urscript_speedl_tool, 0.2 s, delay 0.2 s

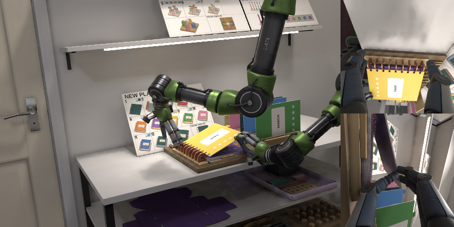R 239 419 1408, -61 -34 71, -1 -90 -44, 0, tips 0 -6 144, 12 6 147, -12 7 147. L -30 401 1418, 20 98 8, -38 0 93, 126, tips 0 75 146, 12 -74 147, -12 -74 146. Base. Camera 1295, -2 21 98, 100 8 0

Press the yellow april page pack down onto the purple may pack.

speedl(in_tool([0.024, 0.004, 0.006, 0.00, 0.00, 0.00]), a=5) # right
rq_move(255) # right
set_thumb([0.000, 0.000, 0.000]) # right
set_index([0.000, 0.000, 0.000]) # right
set_middle([0.000, 0.000, 0.000]) # right
speedl(in_tool([-0.102, 0.001, 0.025, 0.00, -0.05, -0.01]), a=5) # left
rq_move(0) # left
set_thumb([0.000, 0.000, 0.000]) # left
set_index([0.000, 0.000, 0.000]) # left
set_middle([0.000, 0.000, 0.000]) # left
set_base([0.000, 0.000, 0.00])
